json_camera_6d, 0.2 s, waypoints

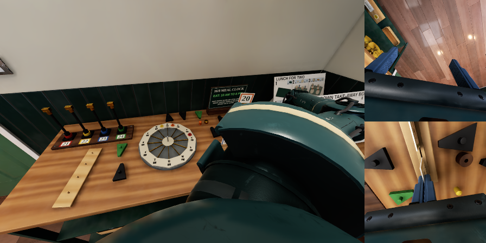R 522 45 697, -1 76 65, -18 -64 75, 1. L -473 394 -31, -1 77 64, -50 55 -66, 110. Base. Head -53 40. Camera 567, 0 -77 -64
{"right": {"position": [0.522, 0.045, 0.697], "rotation": [-0.983, 0.116, -0.144, -0.185, -0.640, 0.745], "gripper": 0.001}, "left": {"position": [-0.473, 0.394, -0.031], "rotation": [0.864, 0.327, -0.382, -0.503, 0.554, -0.663], "gripper": 0.110}, "base": [0.000, 0.000, 0.000], "head": [-0.924, 0.699]}

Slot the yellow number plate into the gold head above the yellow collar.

{"right": {"position": [0.448, -0.036, 0.597], "rotation": [-0.983, 0.115, -0.144, -0.184, -0.639, 0.747], "gripper": 0.000}, "left": {"position": [-0.473, 0.394, -0.031], "rotation": [0.859, 0.331, -0.390, -0.512, 0.557, -0.654], "gripper": 0.110}, "base": [0.000, 0.000, 0.000], "head": [-0.924, 0.699]}
